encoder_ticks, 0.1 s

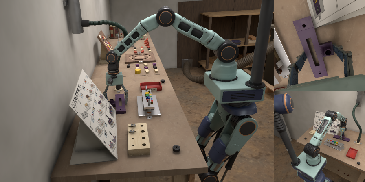R joints 6 54 -1 76 1 50 -101, 627 -69 878, 0 0 -100, 100 6 0, 99. Torso joints 398. Base. Camera 515 1208 1503, -1 -92 -40, -100 3 -5
2116,2661,2035,2916,2065,2614,897,99,398,0,0,2048

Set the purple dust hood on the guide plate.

2116,2652,2036,2918,2064,2620,897,89,398,0,0,2048
